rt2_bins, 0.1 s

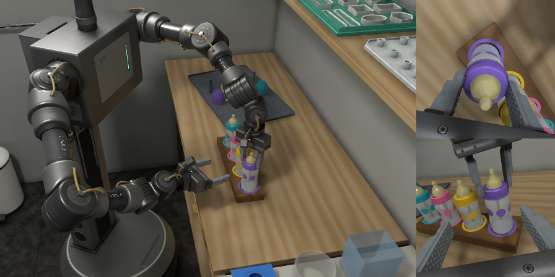R 536 -107 962, 54 82 -20, 83 -55 0, 88. L 627 -12 951, 0 0 -100, -95 31 0, 53. Base. Camera 854 -1061 1855, -27 75 -61, 94 35 1

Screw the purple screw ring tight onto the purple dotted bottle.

0 128 128 128 128 128 128 51 127 127 133 128 128 170 153 128 128 128
